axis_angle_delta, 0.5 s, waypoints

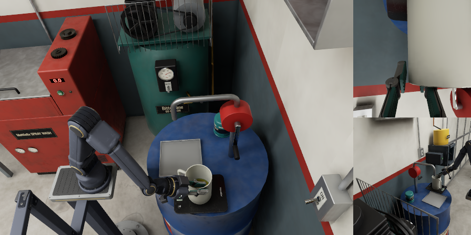R 550 -86 155, 80 20 -57, -24 97 1, 18. Camera 535 -539 1073, -6 66 -75, 100 -1 -9

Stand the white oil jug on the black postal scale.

position: -0.1 0.1 -0.2; rotation: -0.21 -0.06 0.98 0.1; gripper: 4.0
